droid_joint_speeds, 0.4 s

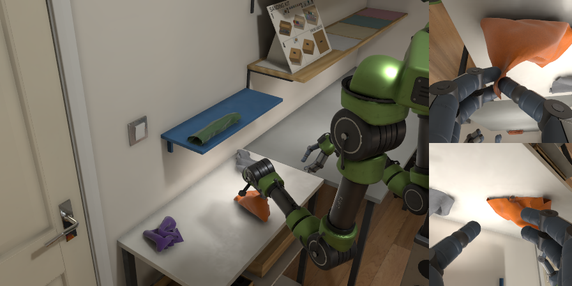R joints 26 -22 126 19 -51 -155, 449 -281 171, 46 42 -78, -73 68 -7, 44, tips 0 -31 145, 12 30 146, -12 30 146. L joints -21 -1 104 17 -52 -161, 500 -43 137, -1 -52 -85, 98 -15 9, 0, tips 0 6 143, 12 -8 145, -12 -7 145. Torso joints 715. Camera -189 1071 1093, 55 -67 -50, -76 -64 1

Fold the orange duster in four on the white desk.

[0.00, 0.00, 0.00, 0.00, 0.00, 0.00, 0.65, 0.000, 0.000, 0.000, 0.000, 0.000, 0.000, 0.000, 0.000, 0.000, 0.11, -0.20, 0.01, 0.00, 0.15, -0.11, 1.00, 0.000, 0.000, 0.000, 0.000, 0.000, 0.000, 0.000, 0.000, 0.000, 0.000]
